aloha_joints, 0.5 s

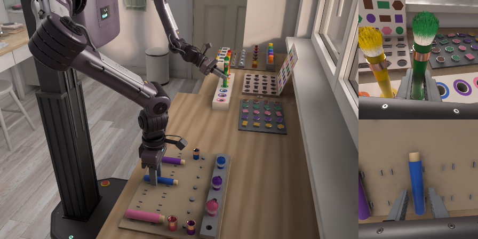R joints 79 60 -123 102 -49 -14 130, 376 -304 28, 0 0 -100, -1 -100 0, 35. L joints 54 74 -120 87 40 -3 -96, 516 419 89, 89 -18 -42, -21 -98 -1, 17. Torso joints 796. Base. Camera 626 -1067 692, -19 85 -50, 98 22 0
[0.935, 1.285, -2.086, 1.510, 0.707, -0.048, -1.680, 0.15, 1.381, 1.043, -2.141, 1.787, -0.858, -0.237, 2.261, 0.31, 0.796, 0.000, 0.000, 0.000]

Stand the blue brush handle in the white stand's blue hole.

[0.904, 1.248, -2.085, 1.464, 0.733, -0.051, -1.665, 0.00, 1.372, 1.039, -2.142, 1.780, -0.848, -0.239, 2.257, 0.32, 0.796, 0.000, 0.000, 0.000]
